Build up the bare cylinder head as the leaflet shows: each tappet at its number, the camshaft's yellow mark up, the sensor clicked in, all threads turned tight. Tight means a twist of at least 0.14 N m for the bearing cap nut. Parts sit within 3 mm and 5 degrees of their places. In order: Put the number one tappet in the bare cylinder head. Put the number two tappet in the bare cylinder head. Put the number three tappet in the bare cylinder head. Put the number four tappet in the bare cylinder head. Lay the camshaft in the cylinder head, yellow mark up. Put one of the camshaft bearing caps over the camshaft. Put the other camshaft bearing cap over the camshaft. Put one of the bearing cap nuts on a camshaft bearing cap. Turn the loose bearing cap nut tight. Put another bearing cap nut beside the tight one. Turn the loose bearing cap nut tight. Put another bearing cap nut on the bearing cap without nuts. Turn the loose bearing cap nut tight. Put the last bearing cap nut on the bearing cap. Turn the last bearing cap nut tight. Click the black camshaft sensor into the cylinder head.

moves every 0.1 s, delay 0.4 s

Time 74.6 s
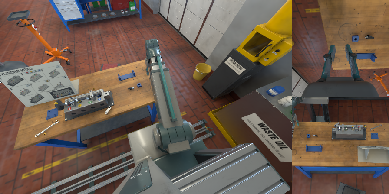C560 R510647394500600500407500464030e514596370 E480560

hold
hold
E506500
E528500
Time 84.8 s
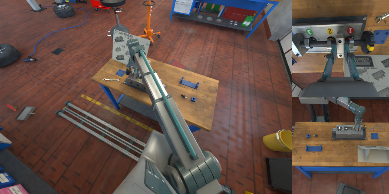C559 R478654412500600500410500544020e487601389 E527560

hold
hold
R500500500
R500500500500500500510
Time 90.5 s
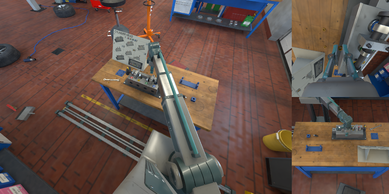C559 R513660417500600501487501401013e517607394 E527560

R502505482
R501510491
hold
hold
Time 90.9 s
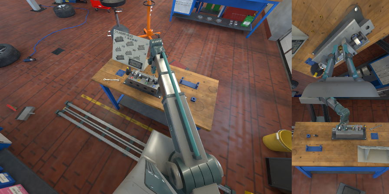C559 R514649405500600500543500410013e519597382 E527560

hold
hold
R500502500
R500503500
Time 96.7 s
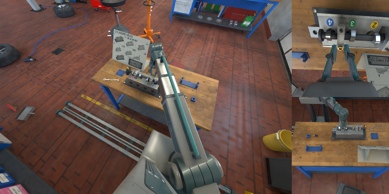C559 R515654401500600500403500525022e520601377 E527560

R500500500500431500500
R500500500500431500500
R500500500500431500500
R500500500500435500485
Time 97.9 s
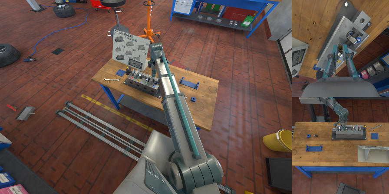C559 R515654401500600500514500401013e520601377 E527560

R500500500500568500500
R500500500500568500500
R500500500500568500500
R500500500500569500500
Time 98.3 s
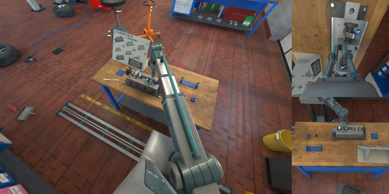C559 R515654401500600500460500409013e520601377 E527560

R500500500500569500500
R500500500500569500500
R500500500500568500500
R500500500500568500500
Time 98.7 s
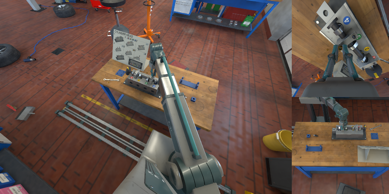C559 R515654401500600500405500468012e520601377 E527560

R500500500500568500500
R500500500500568500500
R500500500500568500500
R500500500500568500500
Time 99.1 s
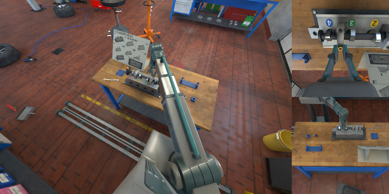C559 R515654401500600500413500549012e520601377 E527560

R500500500500569500500
R500500500500569500500
R500500500500569500500
R500500500500564500500
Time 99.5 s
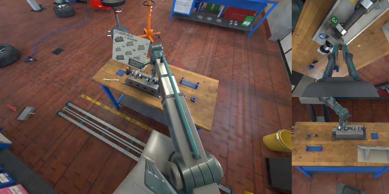C559 R515654401500600500476500597012e520601377 E527560

R500500500500545500500
R500500500500523500500
hold
hold
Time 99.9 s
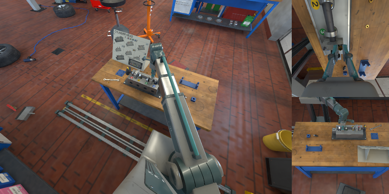C559 R515654401500600500556500583012e520601377 E527560

hold
R500500500500500500510
R500500500500500500509
hold
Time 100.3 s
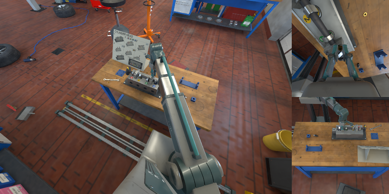C559 R515654401500600500578500563013e520601377 E527560

hold
R500500500500496500500
R500500500500477500500
R500500500500455500500
R500500500500439500500
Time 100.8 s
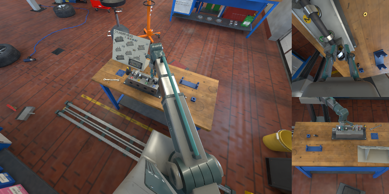C559 R515654401500600500578500563022e520601377 E527560

R500500500500433500500
R500500500500431500500
R500500500500431500500
R500500500500431500500
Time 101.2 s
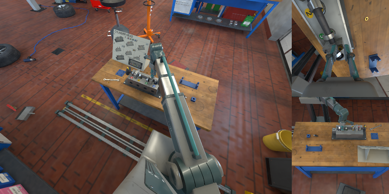C559 R515654401500600500561500579022e520601377 E527560

R500500500500431500500
R500500500500431500500
R500500500500431500500
R500500500499431500500
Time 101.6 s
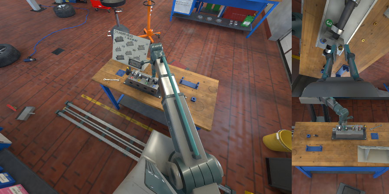C559 R515654401500600500484500599022e520601377 E527560

R500500500499431500500
R500500500500431500500
R500500500500431500500
R500500500500431500500
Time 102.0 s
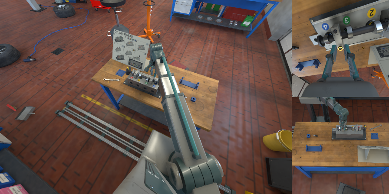C559 R515654401500600500416500554022e520601377 E527560

R500500500500431500500
R500500500500431500500
R500500500500431500500
R500500500500431500500
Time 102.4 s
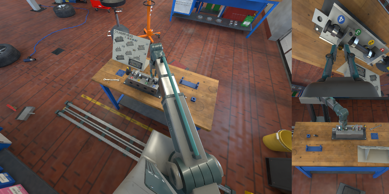C559 R515654401500600500404500473022e520601377 E527560

R500500500500435500485
R500500500500454500500
hold
R500500500500495500500
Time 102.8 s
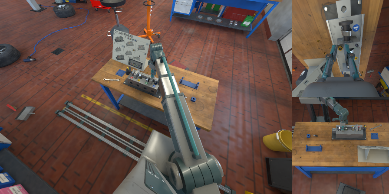C559 R515654401500600500455500411022e520601377 E527560

R500500500500506500500
R500500500500526500500
R500500500500547500500
R500500500500562500500
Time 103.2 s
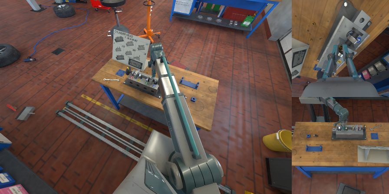C559 R515654401500600500514500401013e520601377 E527560

R500500500500567500500
R500500500500568500500
R500500500500568500500
R500500500500568500500
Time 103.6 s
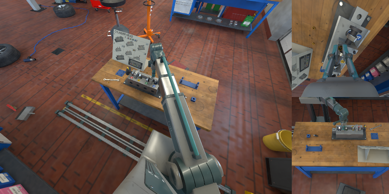C559 R515654401500600500489500401013e520601377 E527560

R500500500500568500500
R500500500500569500500
R500500500500569500500
R500500500500569500500
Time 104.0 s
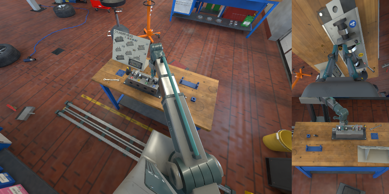C559 R515654401500600500420500440013e520601377 E527560

R500500500500568500500
R500500500500568500500
R500500500500568500500
R500500500500568500500
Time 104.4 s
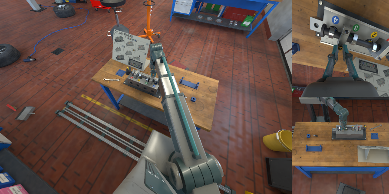C559 R515654401500600500402500519012e520601377 E527560

R500500500500568500500
R500500500500569500500
R500500500500569500500
R500500500500569500500
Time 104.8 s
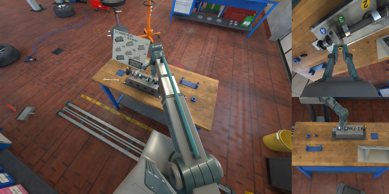C559 R515654401500600500448500585012e520601377 E527560

R500500500500564500500
R500500500500545500500
R500500500500523500500
hold
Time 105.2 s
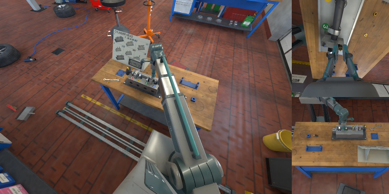C559 R515654401500600500528500596012e520601377 E527560

hold
hold
R500500500500500500510
R500500500500500500509
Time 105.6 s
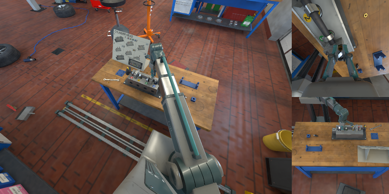C559 R515654401500600500577500564012e520601377 E527560

hold
hold
R500500500500496500500
R500500500500477500500
R500500500500455500500
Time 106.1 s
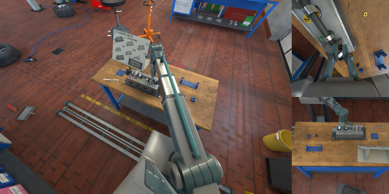C559 R515654401500600500578500563017e520601377 E527560

R500500500500439500500
R500500500500433500500
R500500500500431500500
R500500500500431500500
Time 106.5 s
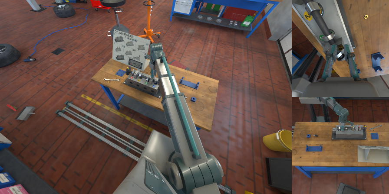C559 R515654401500600500568500574022e520601377 E527560

R500500500500431500500
R500500500500431500500
R500500500500431500500
R500500500500431500500
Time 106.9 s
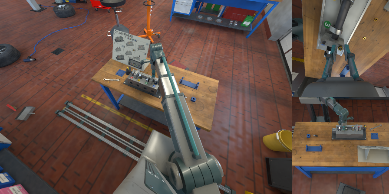C559 R515654401500600500494500600022e520601377 E527560

R500500500500431500500
R500500500500431500500
R500500500500431500500
R500500500500431500500
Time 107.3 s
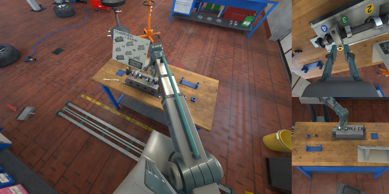C559 R515654401500600500422500562022e520601377 E527560

R500500500500431500500
R500500500500431500500
R500500500500431500500
R500500500500431500500
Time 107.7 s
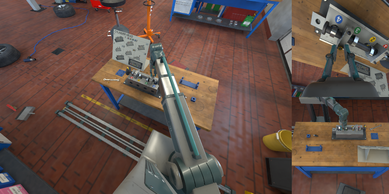C559 R515654401500600500401500483022e520601377 E527560

R500500500500431500500
R500500500500435500485
R500500500500454500500
hold
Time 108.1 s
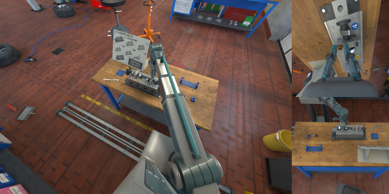C559 R515654401500600500446500416022e520601377 E527560

R500500500500495500500
R500500500500506500500
R500500500500526500500
R500500500500547500500
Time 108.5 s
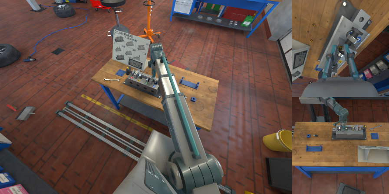C559 R515654401500600500513500401016e520601377 E527560

R500500500500562500500
R500500500500567500500
R500500500500568500500
R500500500500568500500
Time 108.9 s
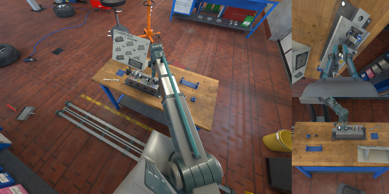C559 R515654401500600500498500400013e520601377 E527560

R500500500500568500500
R500500500500569500500
R500500500500569500500
R500500500500568500500
